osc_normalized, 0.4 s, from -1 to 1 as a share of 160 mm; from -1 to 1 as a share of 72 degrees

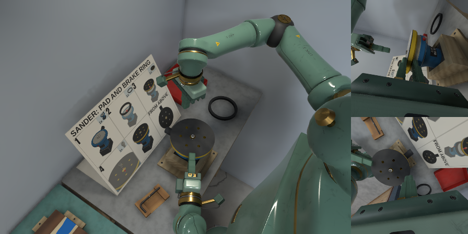R 435 -193 1135, 1 0 -100, 90 -43 0, 0. L 339 -84 1037, 47 -88 0, 0 0 -100, 16. Base. Camera 209 309 1810, 27 -53 -81, -85 -52 6

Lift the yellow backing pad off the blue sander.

[0.000, 0.000, 0.000, 0.000, 0.000, 0.000, 0.97, 0.000, 0.006, 0.082, 0.000, 0.000, 0.000, 0.99, 0.000, 0.000, 0.000]
